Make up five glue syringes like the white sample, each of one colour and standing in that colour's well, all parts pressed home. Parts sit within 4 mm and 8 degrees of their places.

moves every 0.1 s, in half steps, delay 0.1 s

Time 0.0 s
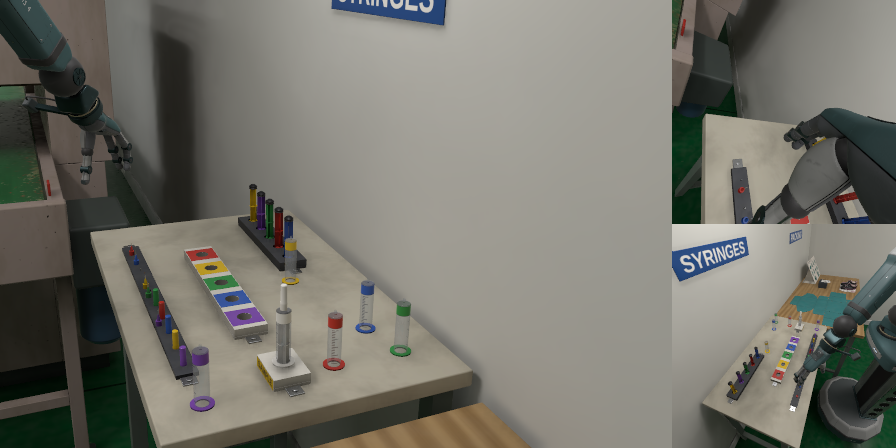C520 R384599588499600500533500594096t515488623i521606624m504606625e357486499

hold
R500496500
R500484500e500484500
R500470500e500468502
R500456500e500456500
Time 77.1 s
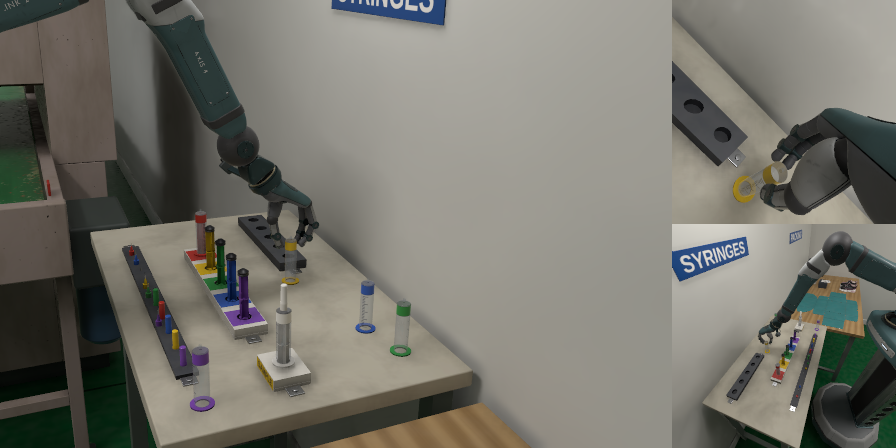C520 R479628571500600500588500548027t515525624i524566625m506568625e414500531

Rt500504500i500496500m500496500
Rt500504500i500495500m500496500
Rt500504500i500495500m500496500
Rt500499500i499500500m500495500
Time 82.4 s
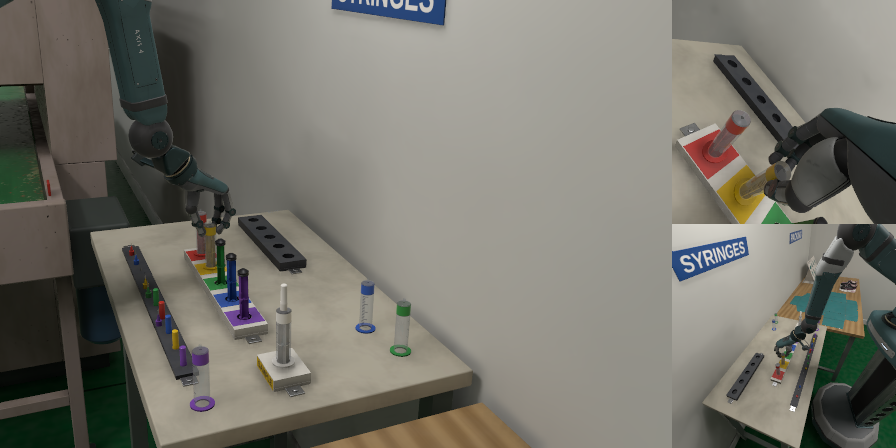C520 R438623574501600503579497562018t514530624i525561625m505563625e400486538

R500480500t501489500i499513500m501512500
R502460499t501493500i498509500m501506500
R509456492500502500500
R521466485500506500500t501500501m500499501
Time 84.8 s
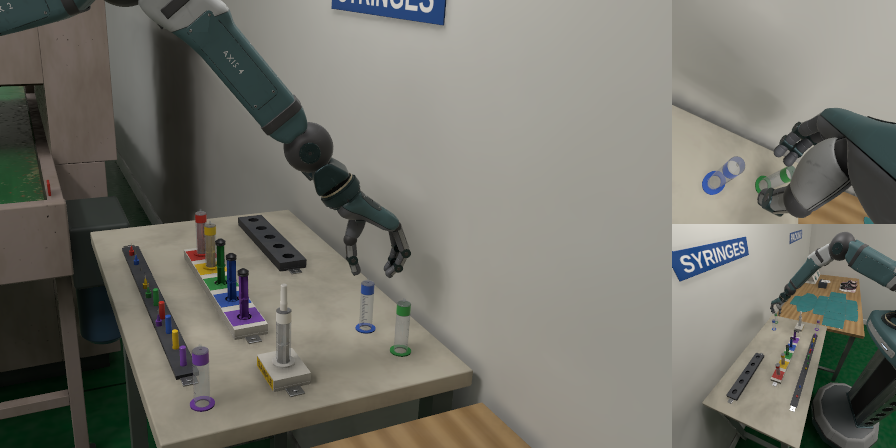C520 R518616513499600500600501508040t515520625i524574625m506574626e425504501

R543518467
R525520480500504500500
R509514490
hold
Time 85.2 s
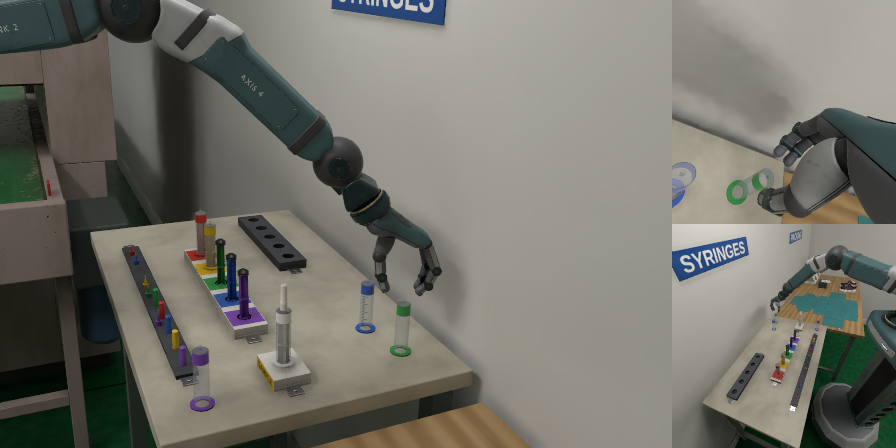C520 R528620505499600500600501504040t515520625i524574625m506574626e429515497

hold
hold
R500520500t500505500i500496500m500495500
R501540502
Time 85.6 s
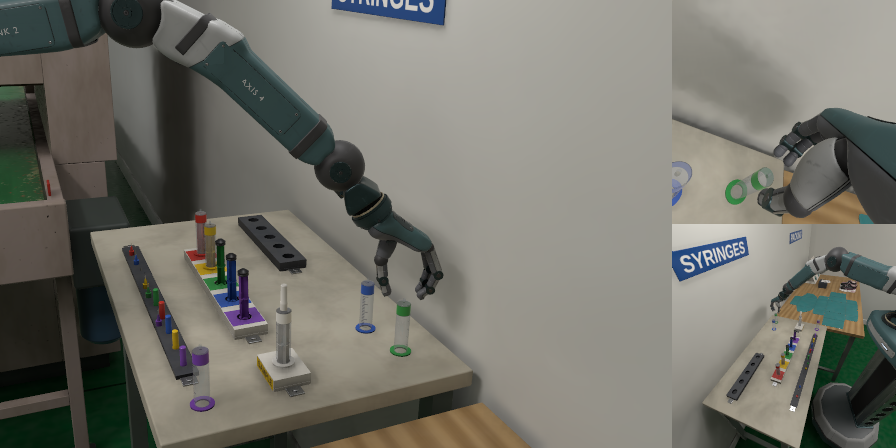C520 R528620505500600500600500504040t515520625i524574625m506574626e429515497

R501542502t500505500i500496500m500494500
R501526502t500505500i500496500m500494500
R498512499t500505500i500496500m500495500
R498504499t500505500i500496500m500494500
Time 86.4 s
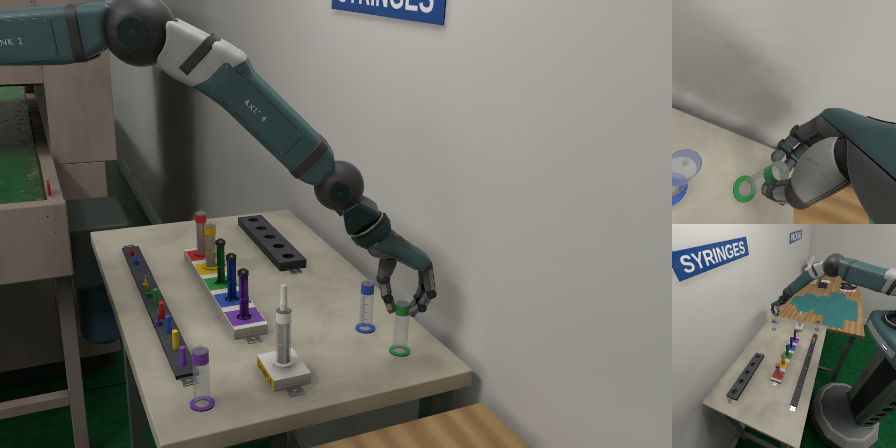C520 R529628505500600500600500504019t516530625i524565625m506562626e430522497

Ri500495500
Rt500502500i499500500m500499500
R500496500t501514497i499496499m500494498
R500478500t503524493i498493497m500490496
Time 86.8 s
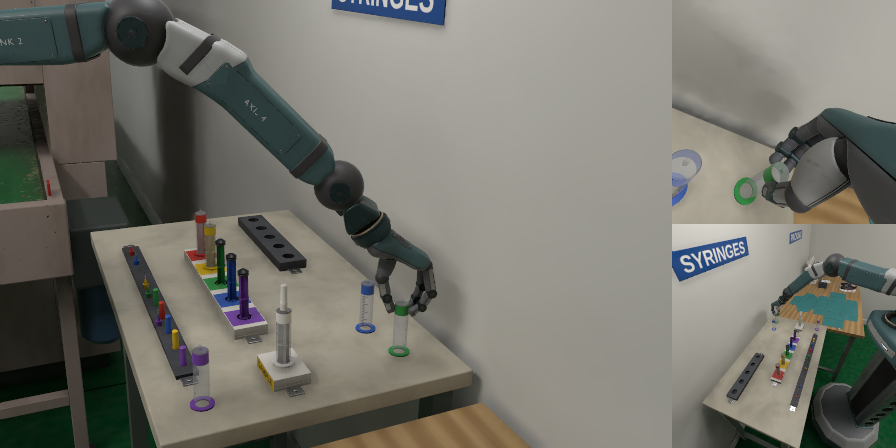C520 R529628505500600500600500504019t515528624i524561626m506562625e430522497

R498454501t502520494m500491496
R488428507500498500500t502520493i498490496m500489495
R477412514t502520493
R464410525500496500500t502522492i498489496m499488495
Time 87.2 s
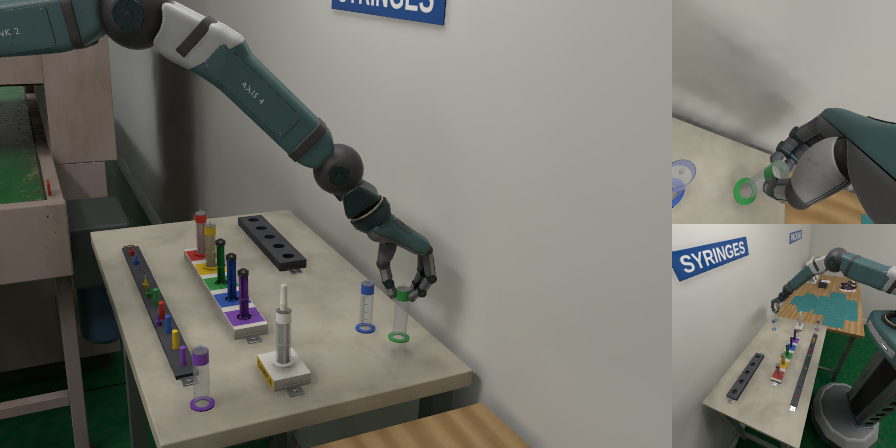C520 R528619505500600500600500504015t516532624i524562625m506561625e428514497

R449418533500494500500t502525490i498488496m499487494
R436432542500492500500t503528488i498486495m499485493
R426446547499490502500
R418462553499490502500
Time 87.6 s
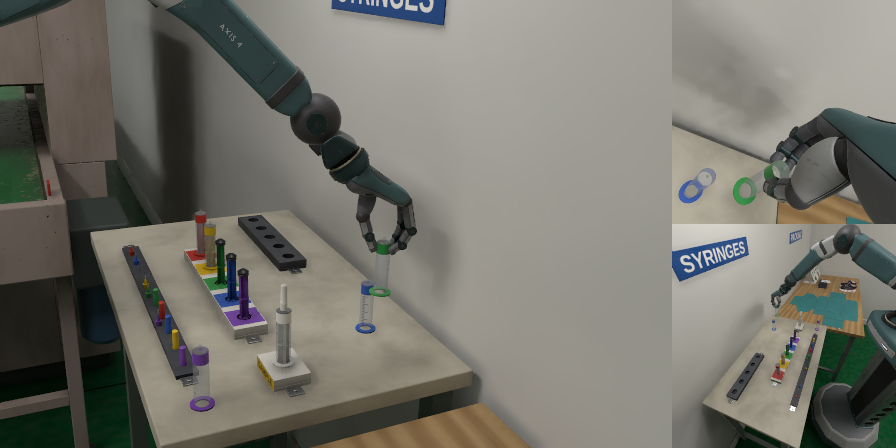C520 R518602512501600500600499508015t516532624i524562625m506561625e421494500

R413476556499488502500
R412486558499488502500
R412494560499486502500
R410498559500486500500
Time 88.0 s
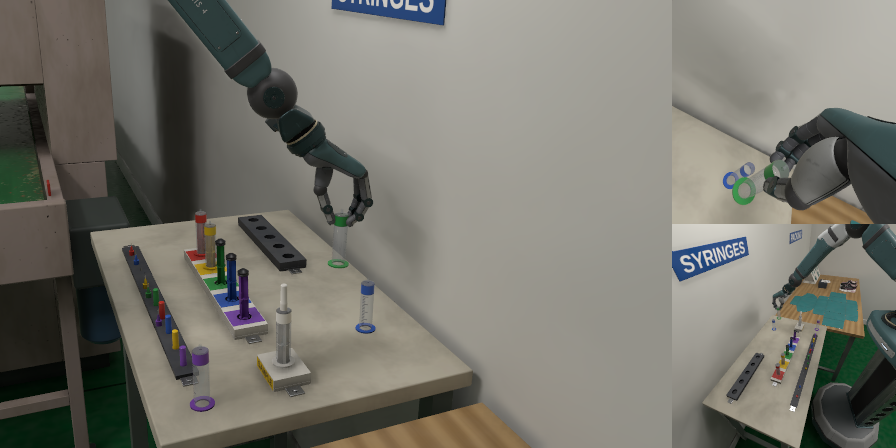C520 R500596523501600500599499517014t516532624i524562625m507561625e411481504

R410500559500486500500
R410500559499486502500
R412502560499484502500
R412502560499484502500
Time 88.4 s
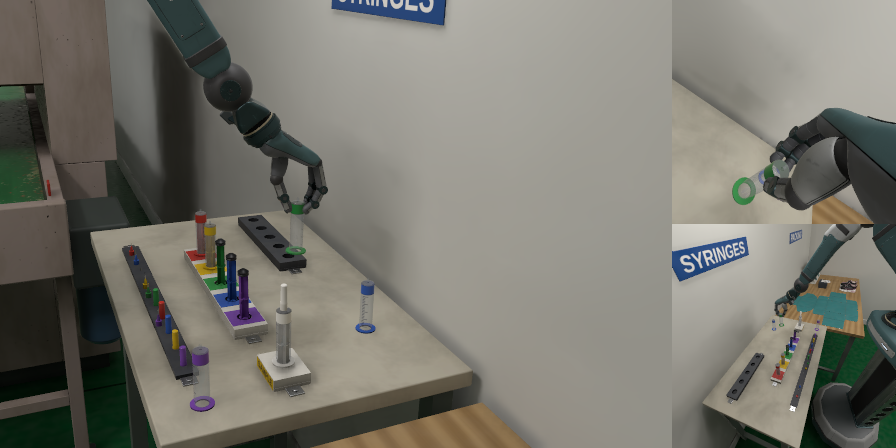C520 R481596534501600500596499527014t516532624i524562625m507561625e403473509

R409502561499482502500
R410500559500482500500
R412502560500482500500
R422502554499482502500
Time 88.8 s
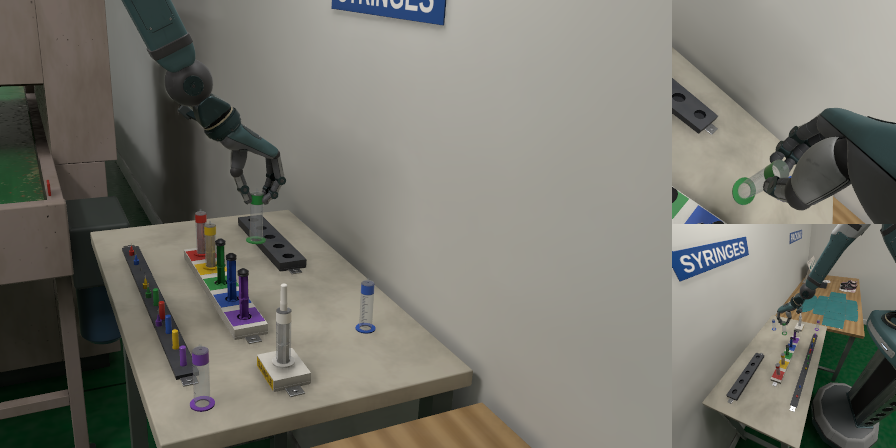C520 R462596546501600500592499539014t516532624i524562625m507561625e395468514

R432504547499484502500
R451508534502488501500
R469508522502494501500
R484506512
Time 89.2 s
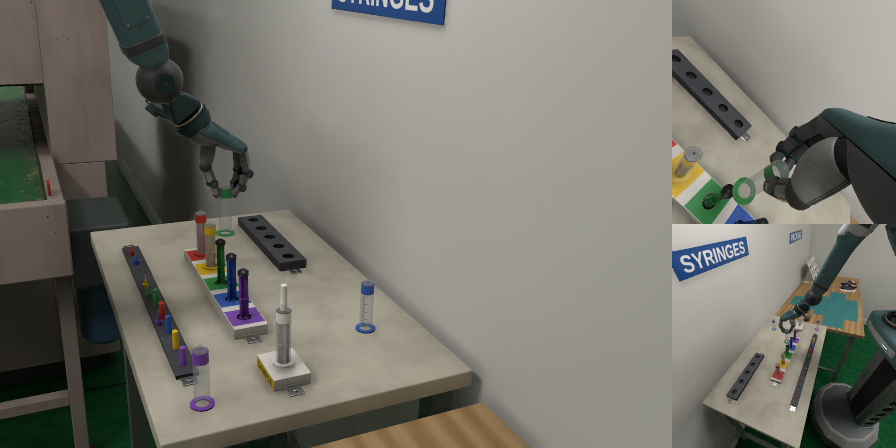C520 R449597555501600500587499549014t516532624i524562625m507561625e390466518

R494502507499498502500
hold
hold
R499504498506502495500t504530487i497484494m498482491
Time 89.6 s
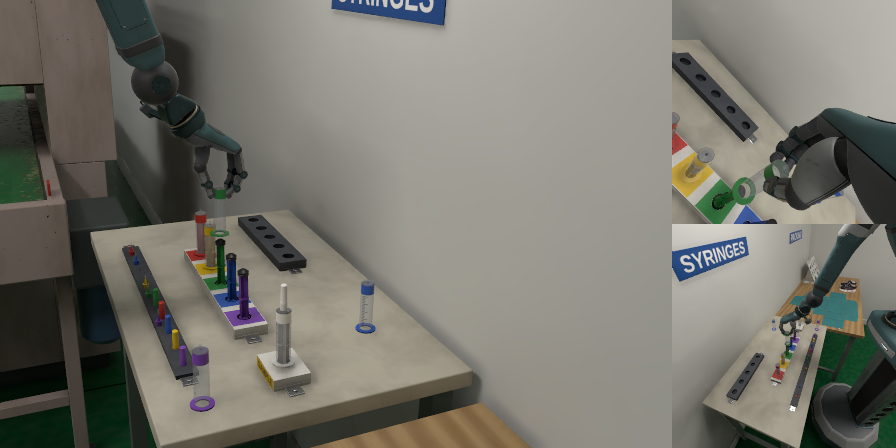C520 R446598557500600500586500551014t516532624i524562625m507561625e390466519

R497506495509504492500t504533485i497483493m498481490
R497508495506504495500t504533484
R499510498502502499500i497482493m501483491
R500514500m503485492
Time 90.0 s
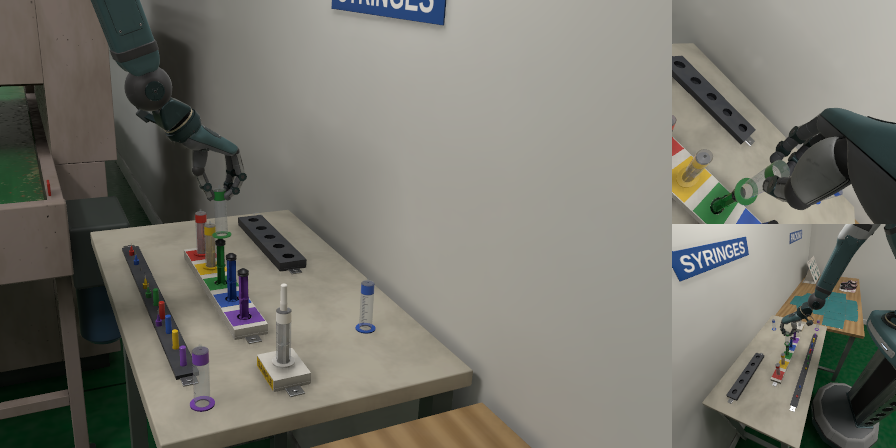C520 R446599556504600503587495549013t516533624i524562625m503559624e391467520

R500516500
R500522500
R500530500t502532485m499483491
R499544502
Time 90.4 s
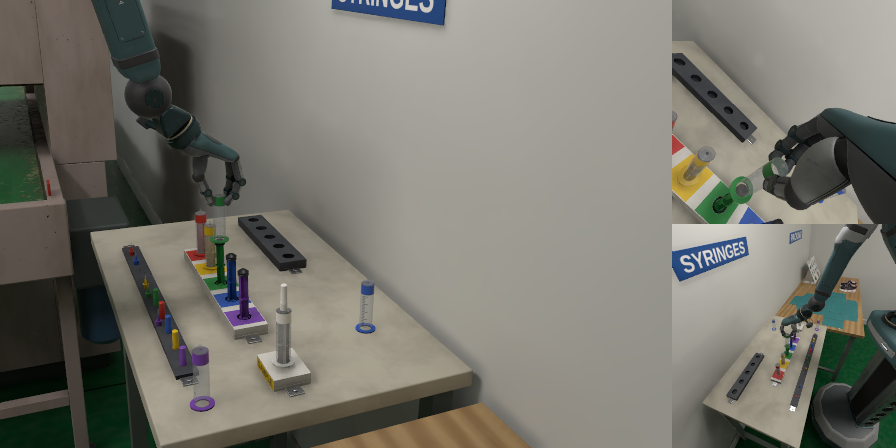C520 R446602556504600504587495549013t517533623i526562625m507560625e393469521

R499554502t501526489i495484494m498485492
R498558501t500522492i495486495m498487493
R498558499t501524491i495485495m498486493
R500546500t501522492i496486495m499487494
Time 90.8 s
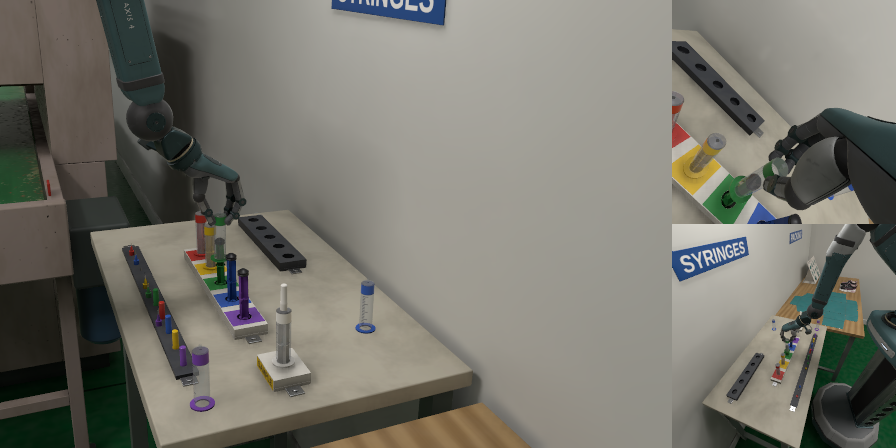C520 R446613556504600503587495549014t516533624i526562625m506560625e400477525

R500534500t501523491
R498526499i497487495m500488494
R498526499t502527489i497485494m500486493
R500528500t503530486i497484493m500485492
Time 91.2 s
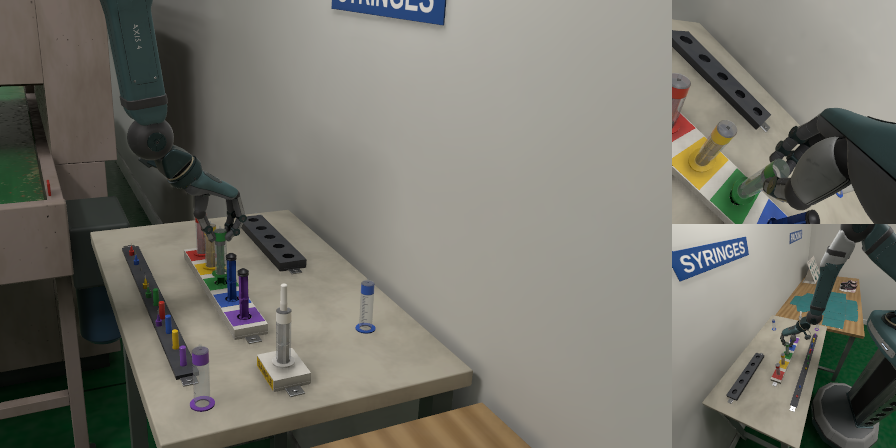C520 R446619556504600504587495549014t516532624i525562625m505560625e404483528

R500522500t503534484i496482493m500483491
R498520499
R498518499
R498516499
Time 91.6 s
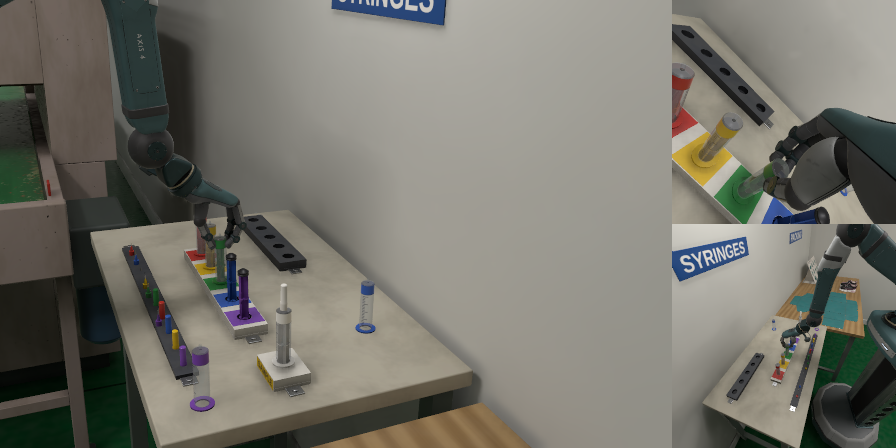C520 R446623556504600504587494548014t516532624i525562625m507560624e406486529

hold
R498516501t503535483i496483493m498484492
hold
Rt502527489i497487495m499487494
R498510499t501509498i500495499m500495499
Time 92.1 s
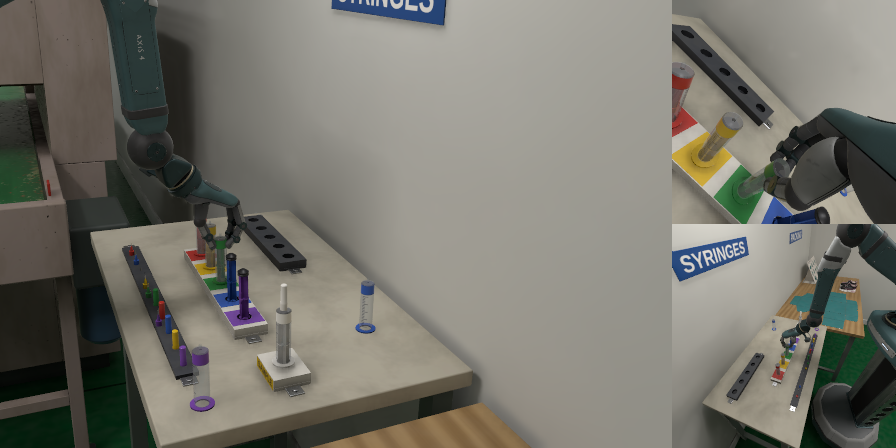C520 R446623556505600504587494549014t516533623i524562625m506561624e407486529

R498502499t501498500i501501500m501501500
Rt500496500i500503500m501503500
Rt500495500i500505500m501505500
R500502500t499488500i500512500m501513500
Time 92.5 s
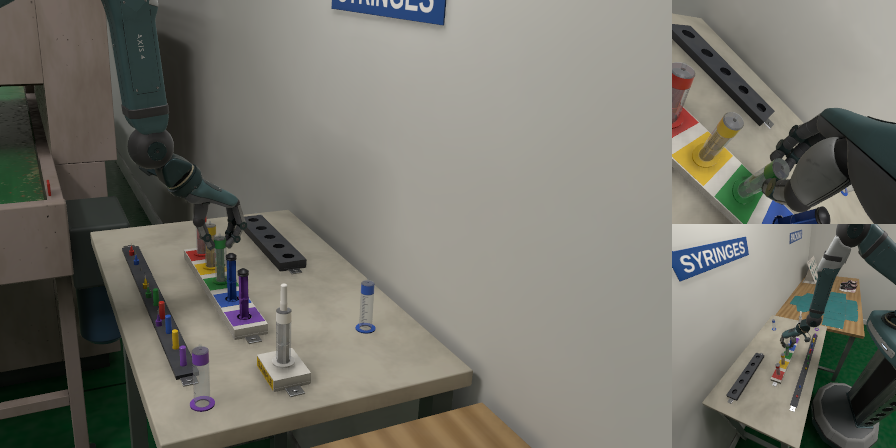C520 R446623556504600504587495549019t516529624i525565625m507563624e406486529

R500496500i499510500m500512500
R500478500t499493500i499506500m499508500
R501460498i499501500
R507458496500502500500m499499500
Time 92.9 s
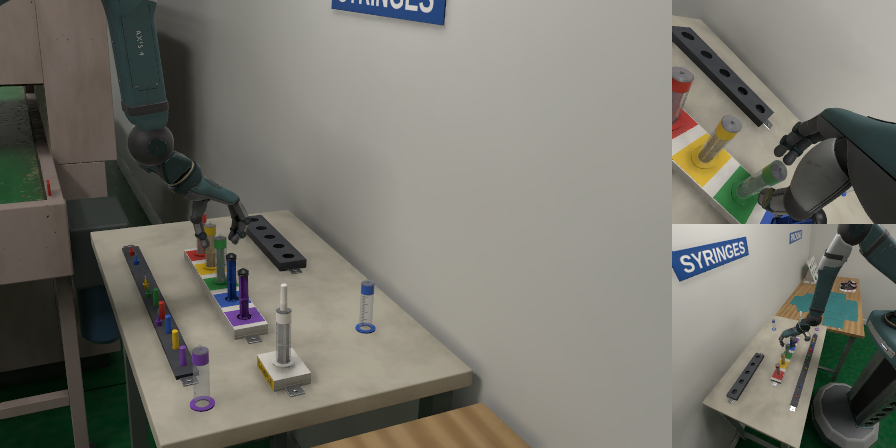C520 R446621556504600504587495549040t515519624i524575625m507575625e405484528

R522466490500504500500
R548482478500510500500
R572492467499514502500
R589496457498516501500m500500501
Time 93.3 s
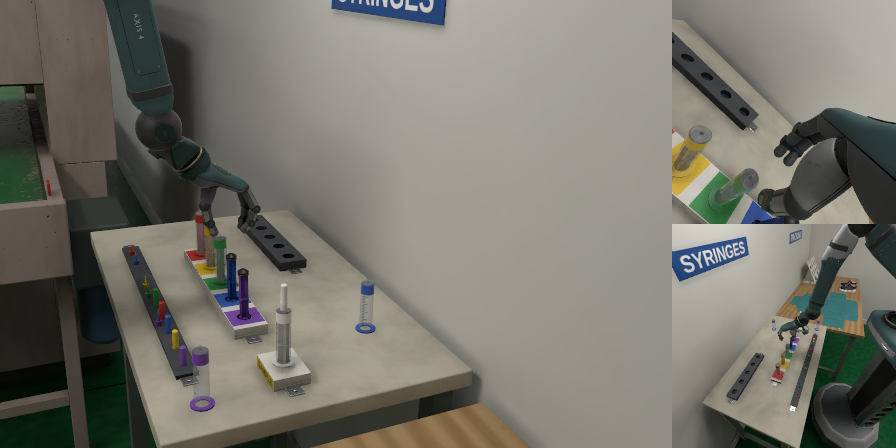C520 R453615553504600503590495544040t515519624i524574625m506574625e403479524

R594498454498516501500
R595500453498516501500
R595498453500516500500
R596498451500514500500
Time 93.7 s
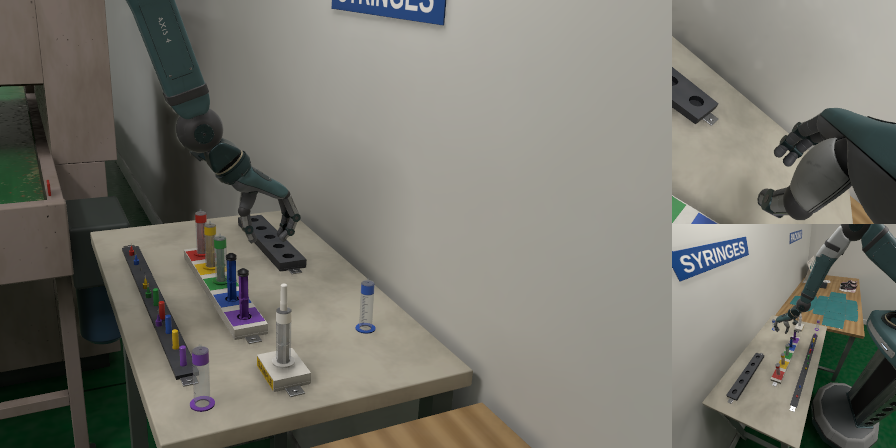C520 R472614544502600502594497533040t515519624i524574625m506574626e409482518

R596500451498514501500
R593502452498512501500
R595502453498512499500
R593504452500512500500
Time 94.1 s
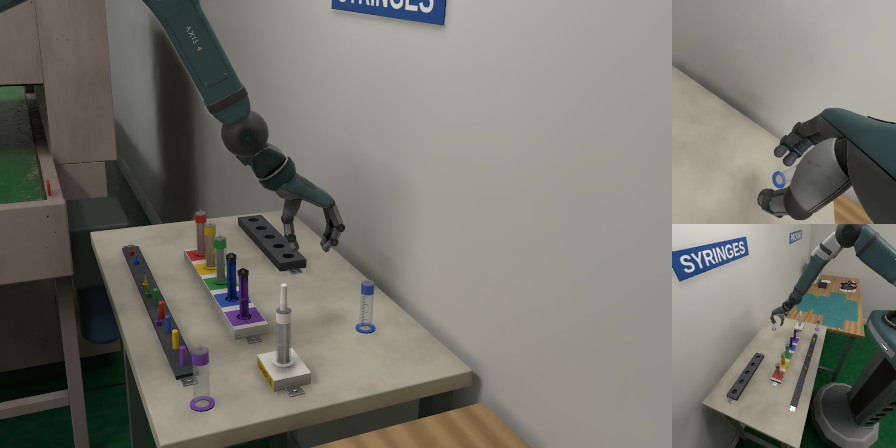C520 R492614535501600501597499524040t515519624i524574625m506574626e415489512

R591508451500512500500
R583514457500508500500
R568518466498506499500
R544522477500504500500
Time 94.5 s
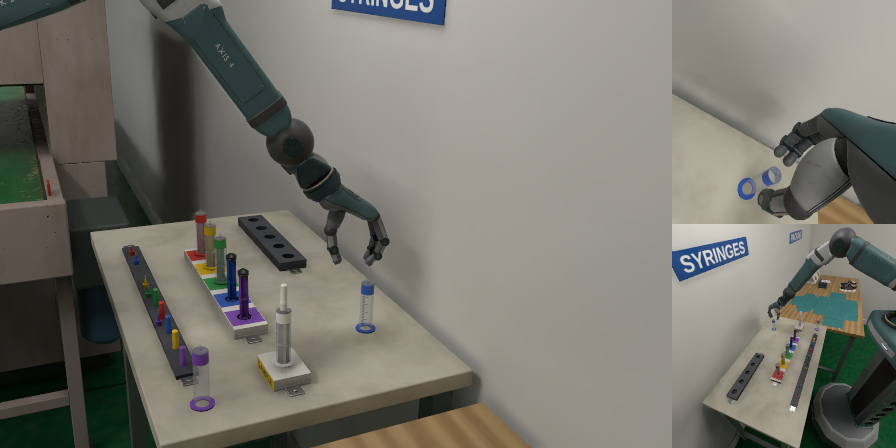C520 R510617526500600500599500517040t515519624i524574625m506574626e422499507

R522522488
R508516494
hold
hold
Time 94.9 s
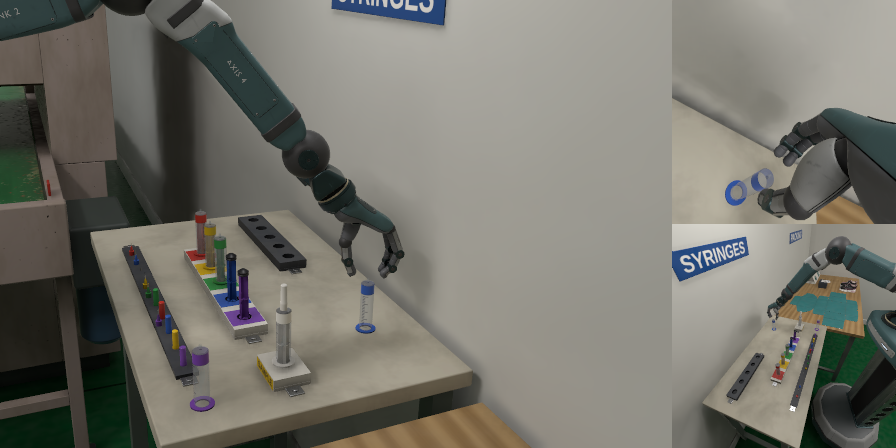C520 R515620523500600500599500515040t515519624i524574625m506574626e425505506

hold
R498520499500500500500t500504501i500496501m500495500
R498540499
R500540500t500504500i500495500m500494500
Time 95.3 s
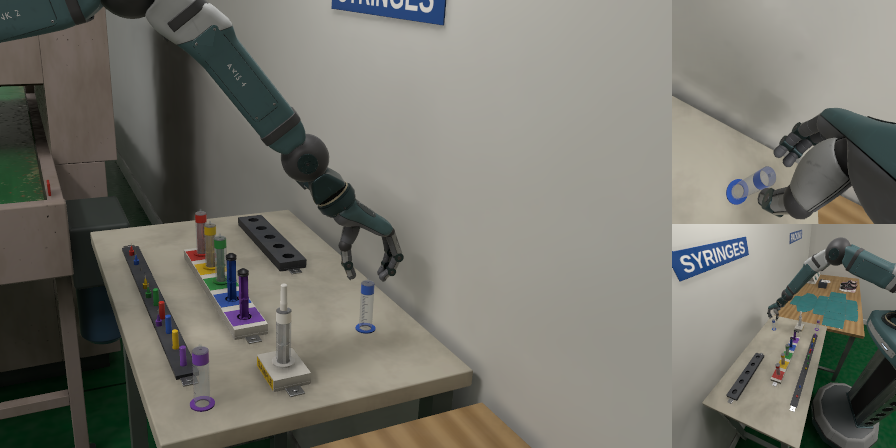C520 R514623523500600500599500515037t515521624i524573626m506571626e425507506

R502526501t500505500i500493500m500494500
R499512502t500505500i500493500m500494500
Ri500494500m500494500
R500500500t500505500i500493500m500494500
